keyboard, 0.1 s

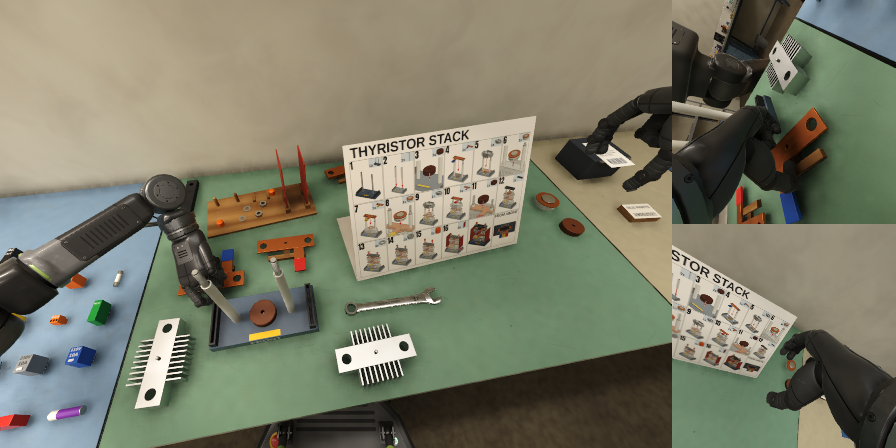R 404 246 305, 0 100 0, 0 0 100, 63, tips 15 8 125, 23 86 125, 7 86 125, -10 40 66, -21 39 60. L -267 553 260, 31 95 4, -18 2 98, 30, tips 16 -16 107, 16 -78 108, 6 -43 74, -10 -40 66, -21 -39 59. Base. Head 0 48. Camera 561, 0 79 62, 100 0 0

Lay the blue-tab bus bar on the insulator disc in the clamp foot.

L> x7
